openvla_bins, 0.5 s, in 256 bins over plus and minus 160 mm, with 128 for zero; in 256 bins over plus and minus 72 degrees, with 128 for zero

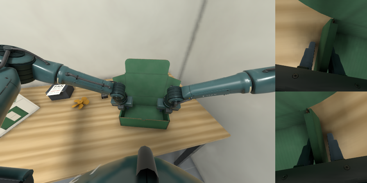R 160 113 561, 3 48 88, 100 7 -7, 26. L -79 99 579, 3 48 88, 100 6 -7, 26. Base. Head 4 40. Camera 472, 0 -76 -64

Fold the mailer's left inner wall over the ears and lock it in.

128 112 103 128 128 128 117 127 113 104 128 128 128 59 128 128 128 128 128
